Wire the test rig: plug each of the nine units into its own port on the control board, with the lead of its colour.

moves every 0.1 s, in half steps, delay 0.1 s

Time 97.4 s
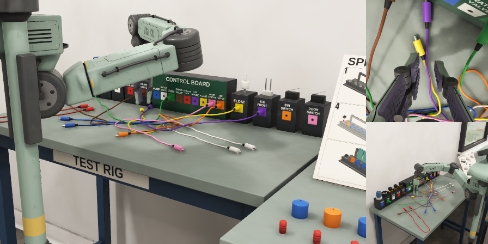C515 R466583634502600507599499485022e499532547

R499542483491482499500
R501536496496494499500
R500520500
hold
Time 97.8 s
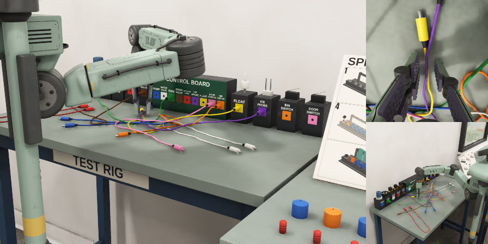C515 R465592629500600500600500501022e501537546

R500502500500500500497
hold
R500502500500500500496
hold
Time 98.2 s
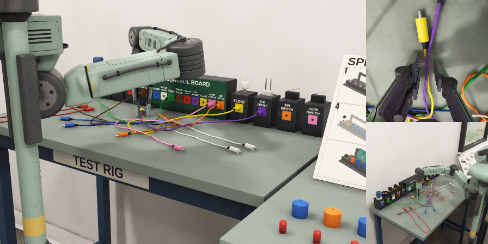C515 R465593629500600500600500501019e501538546

R500502500500502500503
hold
R500502500500500500500
hold
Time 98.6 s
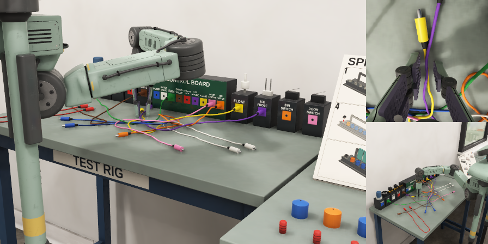C515 R465593629500600500600500501021e501537546

R498502499500500500479
hold
R500502500
hold
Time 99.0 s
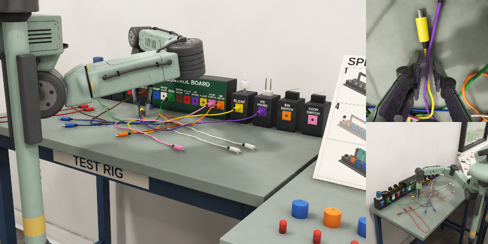C515 R465593629500600500600500501015e501538546

hold
hold
hold
hold
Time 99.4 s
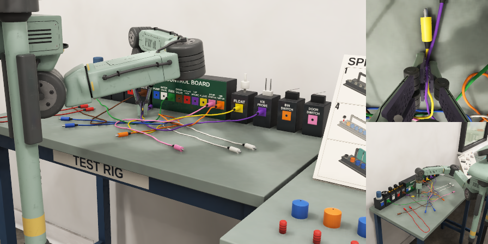C515 R465593629500600500600500501003e501538546

hold
hold
R491496492500502500500
R480494480500506500500
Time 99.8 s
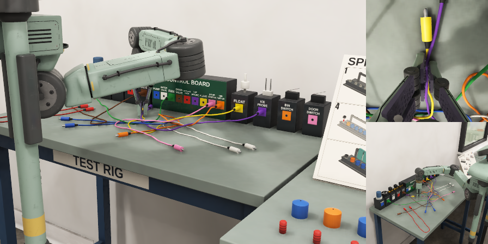C515 R465593629500600500600500501003e501538546

R465496465500508500500
R455498459500510500500e504492483
R461502465500508500500e502488487
R475504476499506502500
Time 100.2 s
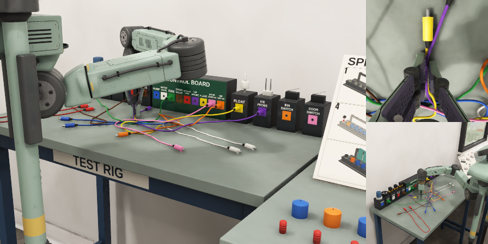C515 R458592622501600501600499495003e502536543

R489504488
hold
hold
hold
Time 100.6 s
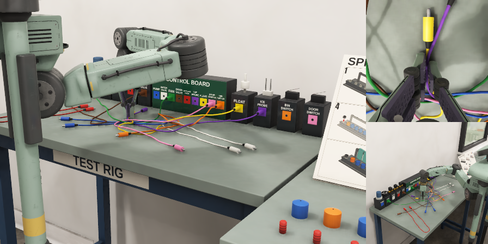C515 R455593619500600500600500492003e502536541

hold
hold
R500500500500500500518
hold
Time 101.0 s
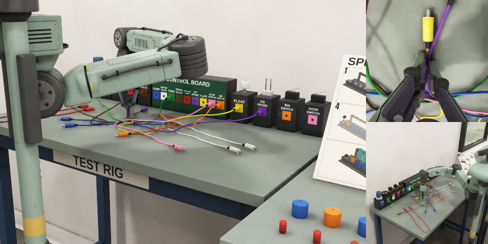C515 R455593619500600500600500492003e502536541

hold
hold
hold
hold
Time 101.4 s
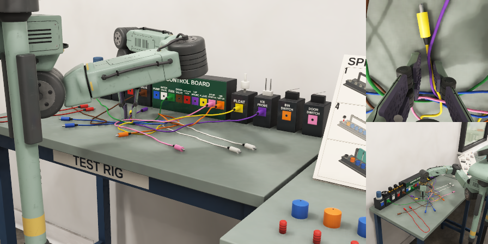C515 R455593619500600500600500492021e502536542

hold
hold
R500476500
R499452502500502500500
R502430511501506498500
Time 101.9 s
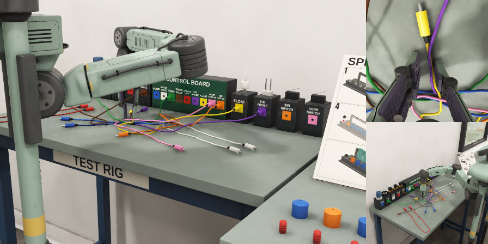C515 R455591619500600500600500492021e502535541

R511422524503512499500e486458510
R524434559504522501500e480460527
R537460594506530499500
R542488607507530497500
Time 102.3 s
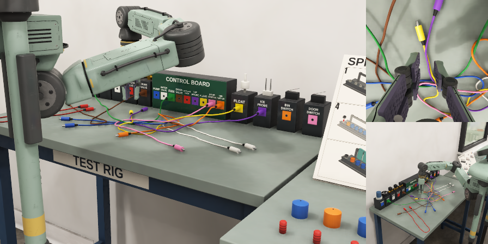C515 R458575626500600502598500482021e499527545

R543508605507528497500
R531528573506520499500e482512546
R516538542504512498500
R507526514
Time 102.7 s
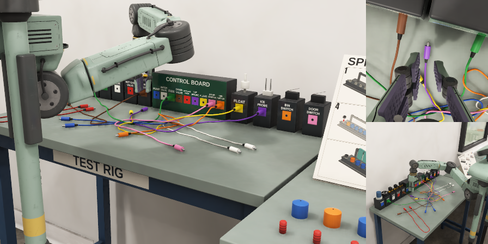C515 R465576646501600505593501463021e493528558

hold
R500502500
hold
R500504500500502500500
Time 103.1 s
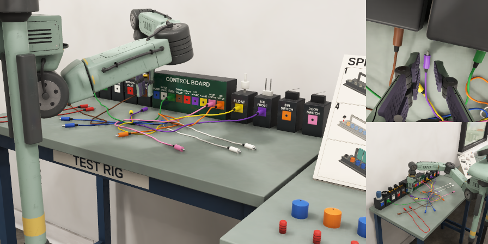C515 R466579648503600506592500461021e493529559

R497510491500504500500
R490522482500506500500
R489540476500508500500
R491552477500510500500e514518483
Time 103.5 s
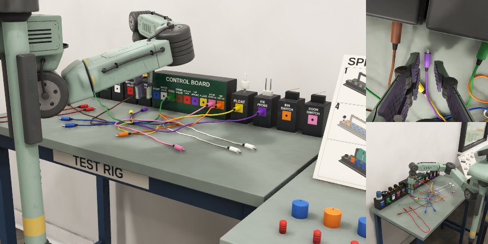C515 R465582646503600506591500459021e494530558

R493550486e509516489
R498536496e505514496
R500518500
hold
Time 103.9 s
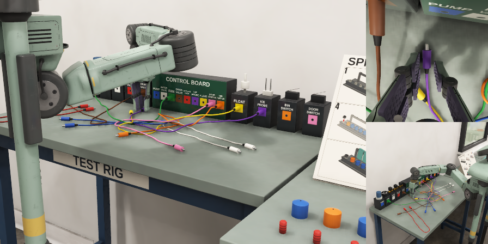C515 R464592643503600506589500455021e496534555

hold
R500502500500502500479
hold
R500502500500500500500
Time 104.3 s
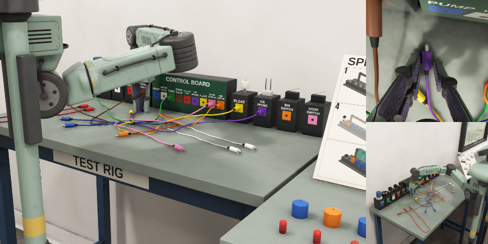C515 R464592643503600506589500454018e496534556

hold
hold
hold
hold
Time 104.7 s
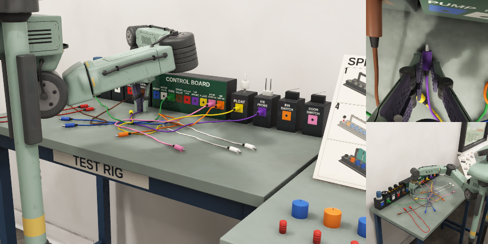C515 R464592643503600506589500454012e496534556

hold
hold
hold
R502474501
R503446499
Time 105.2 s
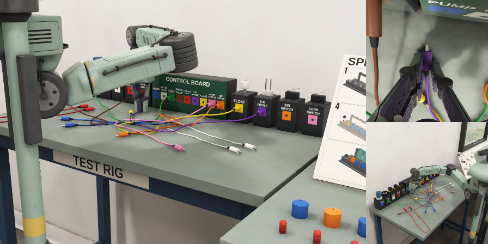C515 R464592643503600506589500454011e496534555

R512416489500504500500e494458487
R525402480500506500500e495450478
R536414471500506500500e502460468
R542444465500506500500e508476462
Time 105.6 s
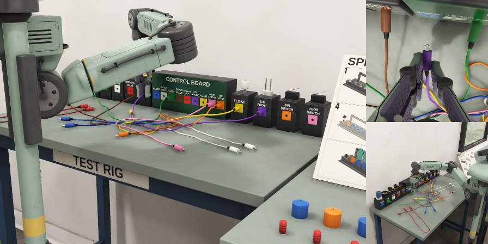C515 R467576641503600506588500452011e495527553

R546468463e511486457
R551480459498504499500e513492456
R562494450498506499500e519502443
R570508441500508500500e522510433
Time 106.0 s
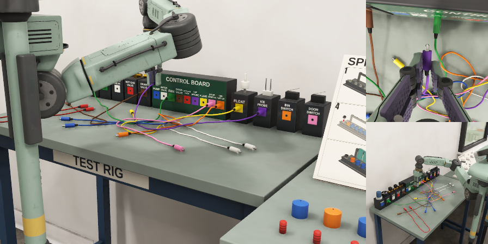C515 R477566633504600506586500449011e498523543

R560520449e519514443
R548528464499504502500e512516460
R551542474498504499500
R560552482498506499500
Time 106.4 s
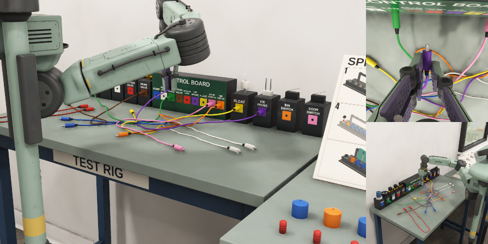C515 R490570622503600506584501445011e502526531

R553552499
R534540518
R515524517
hold
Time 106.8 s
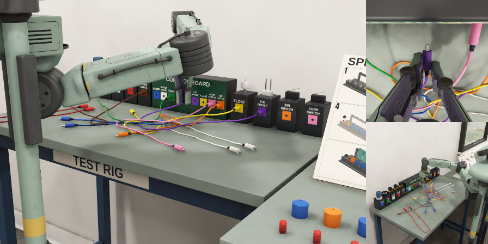C515 R501581622503600505582500443011e504532529

hold
hold
R507500507
R512500515
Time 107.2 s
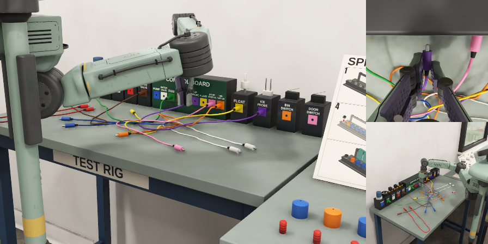C515 R502581623504600505582500443011e504533530

R512502515
R510500514e498498511
R510500514e497494512
R511500517501500498500
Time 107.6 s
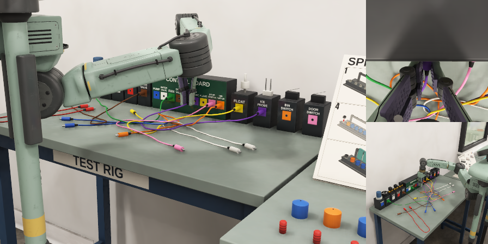C515 R504582626504600505582500443011e503533533

R512500518
R516500523
R514502519
hold
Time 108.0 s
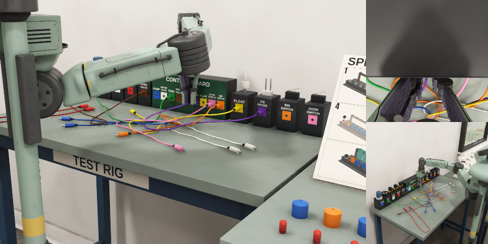C515 R505581628503600504583500444011e502533536

R509502511
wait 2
R507502507
R503502502
R502502501
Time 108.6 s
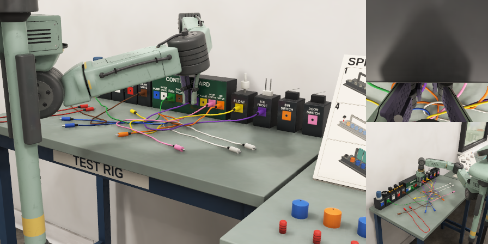C515 R506581628503600504583500444011e503533536

R501500498
hold
hold
R500500500500500500510
